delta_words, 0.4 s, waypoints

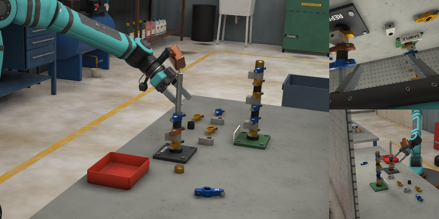R 86 456 1800, 73 64 -24, 32 0 95, 105. Camera 615, 1 26 96, 100 -5 0

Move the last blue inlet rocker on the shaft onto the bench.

R left 52 up 20 near 70 tipaway 0
